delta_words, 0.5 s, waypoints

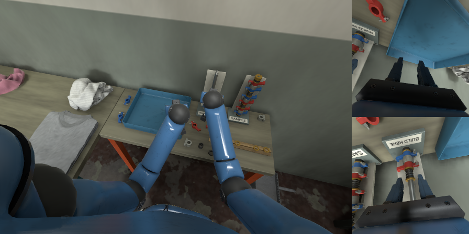R 174 630 556, 17 71 69, -97 0 24, 39. L -4 641 498, -7 73 68, -99 0 -11, 39. Base. Camera 756, 0 82 57, 100 0 0

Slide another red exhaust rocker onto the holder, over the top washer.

R right 45 up 1 near 93 ccw 19 L left 2 down 20 away 4 tipnear 15 ccw 29 tipright 6 B500500500
